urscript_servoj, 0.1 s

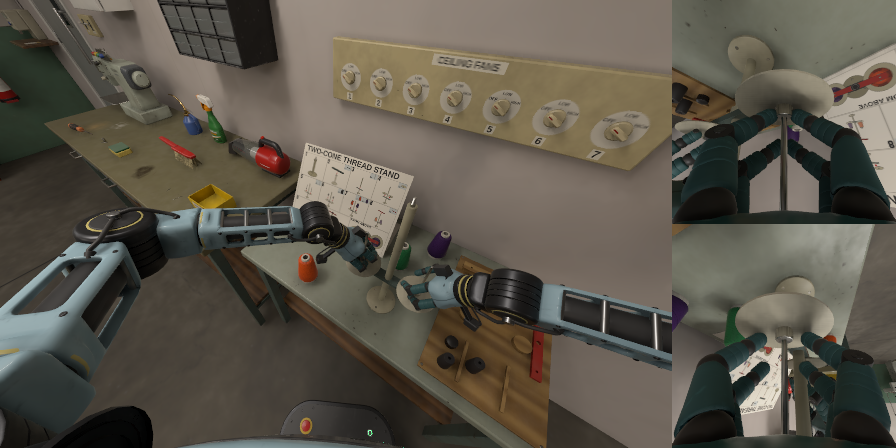R joints 78 78 -106 136 -133 39 123, 413 -170 162, 47 40 -79, -65 76 0, 34, tips 18 -25 131, 19 25 131, -19 25 131, -19 -24 131. L joints 76 29 -96 98 -106 42 94, 494 -53 161, 23 -57 -79, 93 38 0, 12, tips 18 14 129, 19 -14 129, -19 -5 127, -19 7 127. Torso joints 700. Base. Camera 133 5 671, 68 6 -73, 8 -100 0
servoj([1.3547, 1.3690, -1.8422, 2.3819, -2.3242, 0.6798, 2.1466]) # right
rq_move(177) # right
set_thumb([0.018, -0.025, 0.131]) # right
set_index([0.019, 0.025, 0.131]) # right
set_middle([-0.019, 0.025, 0.131]) # right
set_ring([-0.019, -0.024, 0.131]) # right
servoj([1.3310, 0.5080, -1.6698, 1.7070, -1.8583, 0.7263, 1.6436]) # left
rq_move(227) # left
set_thumb([0.018, 0.014, 0.129]) # left
set_index([0.019, -0.014, 0.129]) # left
set_middle([-0.019, -0.005, 0.127]) # left
set_ring([-0.019, 0.007, 0.127]) # left
set_torso([0.700])
set_base([0.000, 0.000, 0.0000])

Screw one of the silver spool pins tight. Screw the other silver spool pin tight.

set_index([0.019, 0.025, 0.130]) # right
set_ring([-0.019, -0.025, 0.131]) # right
servoj([1.3288, 0.5049, -1.6631, 1.6773, -1.7713, 0.7265, 1.5122]) # left
rq_move(255) # left
set_thumb([0.018, 0.005, 0.126]) # left
set_index([0.019, 0.000, 0.123]) # left
set_middle([-0.019, 0.001, 0.124]) # left
set_ring([-0.019, 0.000, 0.124]) # left
set_base([0.000, 0.000, -0.0002])
